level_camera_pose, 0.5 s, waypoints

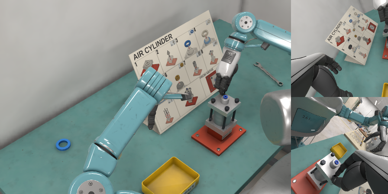R 258 831 987, -1 100 1, -58 0 -81, 0, tips 16 37 123, 16 58 125, 6 44 68. L 6 774 806, 0 100 0, 27 0 -96, 63, tips 15 -8 125, 21 -86 126, 4 -86 126. Base. Camera 1005, 0 66 75, 100 0 0
R564708497499600501442500419000t500500500i500500500m500500500 L502693452500600500527500404063t500500500i500500500m500500500 B500500500

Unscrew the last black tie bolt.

R565708497500600500433500426002t501498500i500503500m500500499 L502693452500600500527500404064m500500499
